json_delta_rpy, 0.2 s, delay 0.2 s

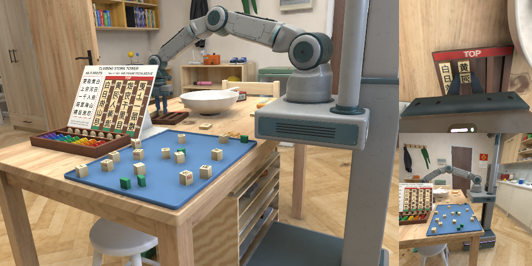R 737 -48 41, 1 -1 -100, -98 -21 -1, 23. Base. Camera -159 1058 334, 51 -81 -28, -85 -52 -5

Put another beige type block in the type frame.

{"arm": {"position": {"x": 0.0, "y": 0.6, "z": 1.6}, "grip": 0.12}}
